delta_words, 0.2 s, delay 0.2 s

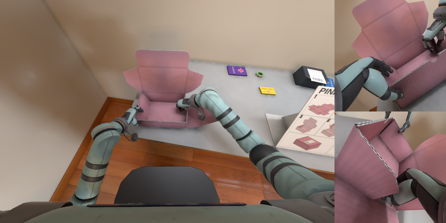R 78 568 364, 0 98 18, -95 -6 31, 0, tips 11 30 104, 17 40 105, 7 40 105. L -130 507 281, 32 90 29, -5 32 -95, 49, tips 13 -9 105, 18 -70 106, 3 -71 106. Base. Head 0 52. Camera 583, 0 85 53, 100 0 0

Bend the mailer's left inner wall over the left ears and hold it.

R right 1 down 11 tipaway 0 open 1t504524489i498484491m498491495 L left 4 down 8 away 1 tipnear 1 ccw 1 close 4t500500500i500500500m497507499 B500500500
